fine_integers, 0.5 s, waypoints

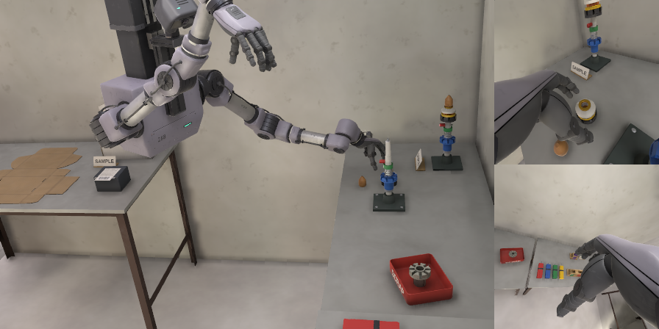R 607 -156 1541, 0 0 -100, 100 0 0, 96, tips 15 -12 123, 26 105 124, 5 106 125, -16 106 122, -40 102 103. L 473 691 852, 39 2 -92, 6 -100 1, 80, tips 15 1 124, 25 -94 125, 5 -94 125, -11 -40 66, -27 -38 59. Base. Camera 1480 -1123 1912, -62 65 -44, 76 64 -13
60718,-15591,154145,-22212,-22210,-5,9600,1502,-1204,12307,2592,10542,12444,500,10632,12533,-1610,10617,12174,-3972,10202,10319,47341,69077,85169,-30725,-974,-6274,7973,1485,52,12430,2484,-9432,12522,500,-9409,12518,-1131,-4018,6605,-2707,-3775,5940,0,0,0

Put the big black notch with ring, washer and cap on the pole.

60738,-15598,154159,-22220,-22209,1,9600,1499,-1201,12307,2591,10539,12445,500,10631,12533,-1610,10615,12175,-3972,10200,10320,46827,72920,81166,-30769,541,-6825,8005,1499,-9,12431,2492,-9458,12519,500,-9440,12517,-1135,-4017,6615,-2710,-3769,5898,0,3,1
